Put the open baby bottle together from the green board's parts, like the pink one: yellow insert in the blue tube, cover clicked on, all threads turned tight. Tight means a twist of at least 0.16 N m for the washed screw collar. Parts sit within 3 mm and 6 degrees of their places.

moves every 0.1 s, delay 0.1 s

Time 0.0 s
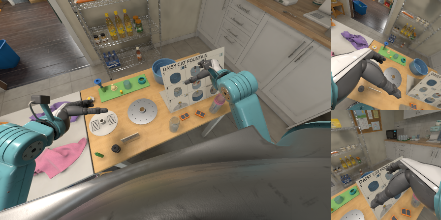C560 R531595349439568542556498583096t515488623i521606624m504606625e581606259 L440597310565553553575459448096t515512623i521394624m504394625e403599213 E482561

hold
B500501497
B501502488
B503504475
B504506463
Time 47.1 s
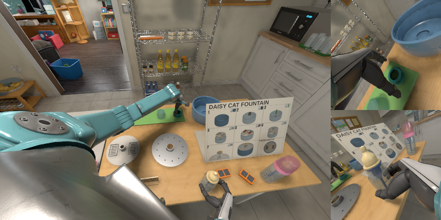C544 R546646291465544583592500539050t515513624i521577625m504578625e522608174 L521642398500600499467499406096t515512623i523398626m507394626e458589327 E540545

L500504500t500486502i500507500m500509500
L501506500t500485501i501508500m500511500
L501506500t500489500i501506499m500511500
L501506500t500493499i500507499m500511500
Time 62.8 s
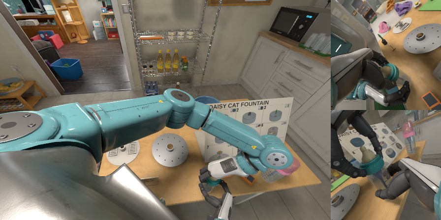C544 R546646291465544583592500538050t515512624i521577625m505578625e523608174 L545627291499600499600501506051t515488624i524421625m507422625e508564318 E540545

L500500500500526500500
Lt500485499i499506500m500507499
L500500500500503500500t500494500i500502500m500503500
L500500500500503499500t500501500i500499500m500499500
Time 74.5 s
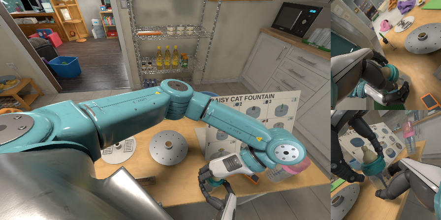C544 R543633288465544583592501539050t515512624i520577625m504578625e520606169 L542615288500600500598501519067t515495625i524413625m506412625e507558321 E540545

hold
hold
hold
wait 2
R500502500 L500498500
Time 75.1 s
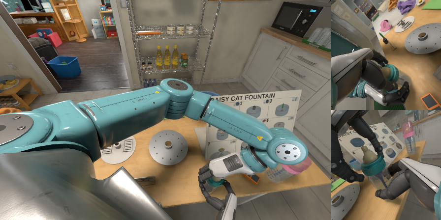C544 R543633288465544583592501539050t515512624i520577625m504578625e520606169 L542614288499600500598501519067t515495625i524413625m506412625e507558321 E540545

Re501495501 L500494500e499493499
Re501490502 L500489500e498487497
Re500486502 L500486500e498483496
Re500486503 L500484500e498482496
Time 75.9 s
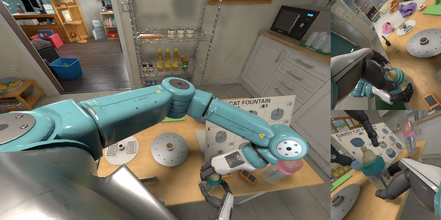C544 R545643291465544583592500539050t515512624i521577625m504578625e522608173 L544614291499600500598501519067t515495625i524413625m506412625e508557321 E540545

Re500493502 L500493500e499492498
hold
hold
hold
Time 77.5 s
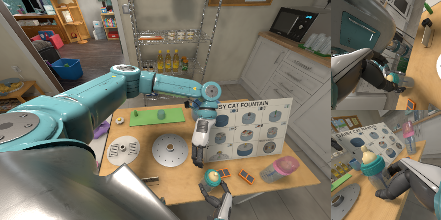C544 R546647291465544583592501539050t515512624i521577625m504578625e523608175 L533611307523594475537515592069t515495625i524411625m506411625e469557343 E540545

L487509520488469502500
L487510521488468502500
L487510522488468502500
L487511523488468503500
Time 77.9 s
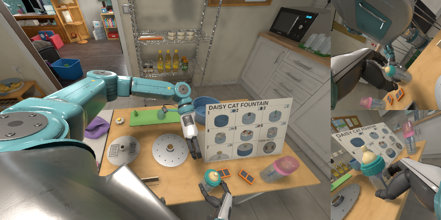C544 R546647291465544583592501539050t515512624i521577625m504578625e523608175 L528614315533590472491533594069t515495625i524411625m506411625e449561343 E540545

L487511525489468503500
L487511527490468503500
L488512527490467503500
L488512528490467503500
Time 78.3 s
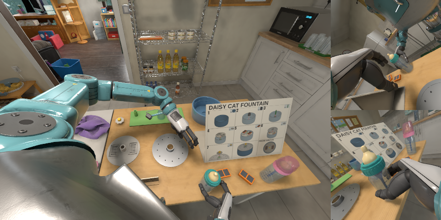C544 R546647291465544583592501539050t515512624i521577625m504578625e523608175 L523619327542587475448545572069t515495625i524411625m506411625e432563339 E540545

L488511529490468502500
L489511530490468501500
L491511530490467501500
L492509531490467500500
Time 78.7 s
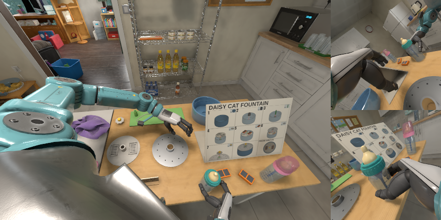C544 R546647291465544583592501539050t515512624i521577625m504578625e523608175 L519624340549586484420552532070t515495625i524411625m506411625e420562334 E540545

L492508530490467499500
L492508530489468498500
L493507529489468498500
L493506529489468497500
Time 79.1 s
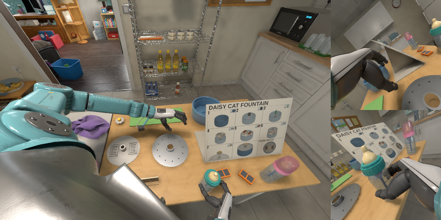C544 R546647291465544583592501539050t515512624i521577625m504578625e523608175 L515627353555583496417554482070t515495625i524411625m506411625e414564329 E540545

L492505527489468496500
L490505527488468494500
L488504527488468494500
L485504526488468494500
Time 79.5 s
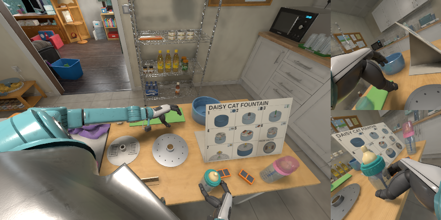C544 R546647291465544583592501539050t515512624i521577625m504578625e523608175 L512629365559580507440550438070t515495625i524411625m506411625e409577317 E540545

L483504525488468493500e514547455
L481505523488468492500e521544457
L480505522487468492500
L478505520487468492500
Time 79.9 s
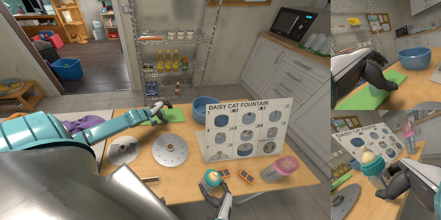C544 R546647291465544583592500539050t515512624i521577625m504578625e523608175 L504631376561577520480539410070t515495625i524411625m506411625e413595300 E540545

L477505518487468492500
L476506516487469491500
L475506514487469491500
L477506510488472493500
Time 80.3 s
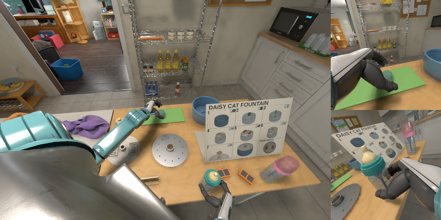C544 R546647291465544583592501539050t515512624i521577625m504578625e523608175 L493634384559575531526518405070t515495625i524411625m506411625e428608286 E540545

L480506507489476494500
L485505506492481495500e523505497
L490503504495487497500e511501502
L495501502497493499500e503500502
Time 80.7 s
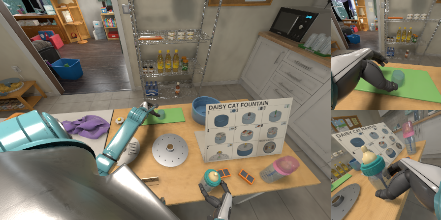C544 R546647291465544583592501539050t515512624i521577625m504578625e523608175 L485637387554575538556501417070t515495625i524411625m506411625e441612282 E540545

hold
hold
hold
L501500500
L503503502t500497500i500504500m500504500
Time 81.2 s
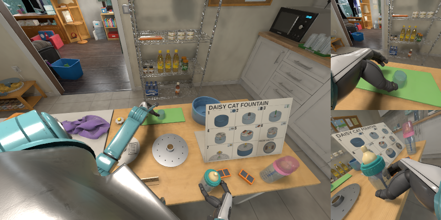C544 R546647291465544583592501539050t515512624i521577625m504578625e523608175 L484637387553576539559500419070t515495625i524411625m506411625e441612283 E540545

L507509505
L511513507e507500507
L514516508t500500499i500501500m500501500e503499511
L513516509t500491500i500505500m500505500e503498511
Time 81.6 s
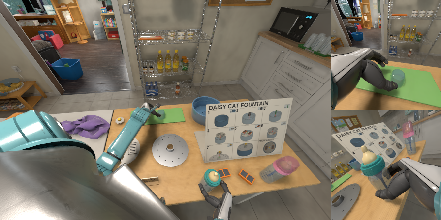C544 R546647291465544583592500539050t515512624i521577625m504578625e523608175 L487640389553576538559500419064t515493625i524414625m506414625e444612285 E540545

L511515508t500501500i500501500m500501500
L510514508t499500500
L510514507t500503500i500498500m500498500
L508511505t500496500i500505500m500505500
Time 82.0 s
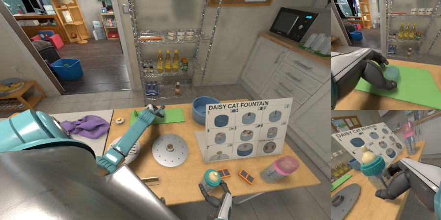C544 R546647291465544583592500539050t515512624i521577625m504578625e523608175 L492647392553576539559500419060t515491625i524416626m506416625e447612289 E540545

L505508504t500496500i500505500m500505500
L503505502t500496500m500505500
Lt500496500i500505500m500505500
Li500505500m500501500
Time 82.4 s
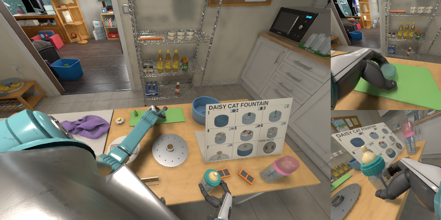C544 R546647291465544583592501539050t515512624i521577625m504578625e523608175 L494650394553576539559500419053t515488625i524420626m506420625e450612290 E540545

Lt500501500i500505500
Li500505500
Lt500494499i500503499m500504499
Lt501482498i499506499m500508498
Lt502472495i499510498m500512497
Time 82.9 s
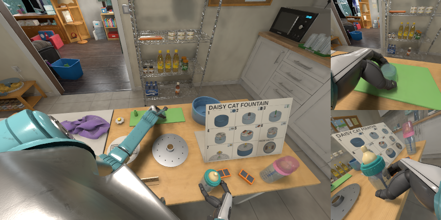C544 R546647291465544583592501539050t515512624i521577625m504578625e523608175 L494651394553576539559500419050t515489625i524425626m506421625e450612290 E540545

Lt502473495i499512498m500512497
L500496500t502473494i499514497m500515496
L501489499500501499500i498515497
L504483492500503500500
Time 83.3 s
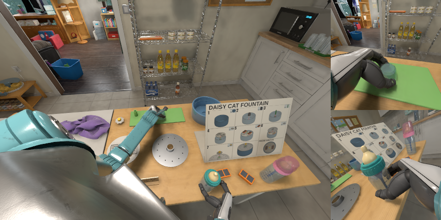C544 R546647291465544583592501539050t515512624i521577625m504578625e523608175 L494650394553576539559500419044t516484624i524426625m507423625e450612290 E540545

L508480482500507500500
L514479471500511500500e480500488
L519478462500514500500e477500486
L522479457500516500500e477499485
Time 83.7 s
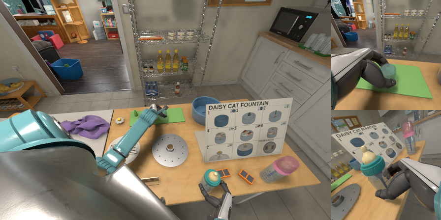C544 R546647291465544583592501539050t515512624i521577625m504578625e523608175 L498642387556575534551500414043t516484624i524427625m507424625e445612287 E540545

L524479455500517500500e478498487
L524479455500518500500
L524479455500518499500
L524479455500518499500
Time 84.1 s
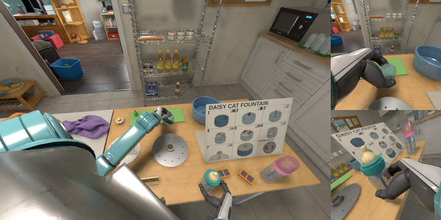C544 R546647291465544583592501539050t515512624i521577625m504578625e523608175 L508632367562576520529501404043t516484624i524427625m507424625e436611281 E540545

Rt503538490i500478495m500487497 L524479455499517500500
L524479455499517500500e489496502
L524479455500518500500e491496505
L524479455500518500500e496498507
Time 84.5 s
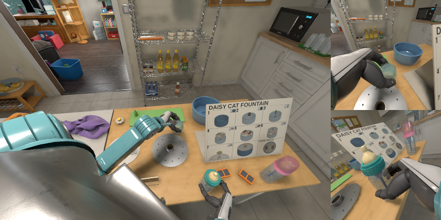C544 R546647291465544583592501539050t515512624i521577625m504578625e523608175 L518623347566575503505500400043t516484624i524427625m507424625e431610280 E540545

L525479456499518500500e502500509
L528479459499518500500e510501512
L532478461500517499500e518503515
L533480463500517499500
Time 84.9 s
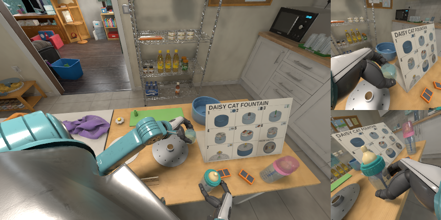C544 R546647291465544583592501539050t515512624i521577625m504578625e523608175 L529615328564576486479500402043t516484624i524427625m507424625e432610283 E540545

L531483465500518500500
L525487466500519500500
L517492466499519500500
L511496467499519500500
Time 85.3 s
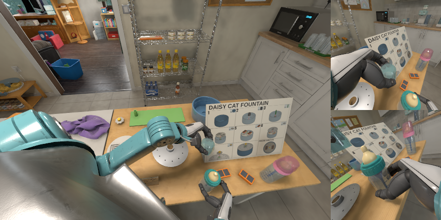C544 R546647291465544583592501539050t515512624i521577625m504578625e523608175 L541607311558576470454501411043t516484624i524427625m507424625e441611290 E540545

L508498467500520500500
L507503470500518500500
L506509476499514499500
L504516484499510499500
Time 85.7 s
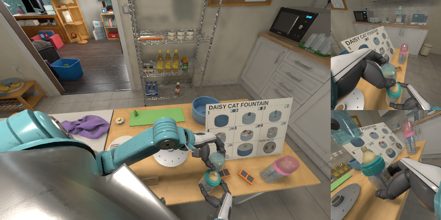C544 R546647291465544583592501539050t515512624i521577625m504578625e523608175 L545606297548576456431500427043t516484624i524427625m507424625e444610294 E540545

L502522492500505500500
L501521498500502500500
L500514500
L500508500
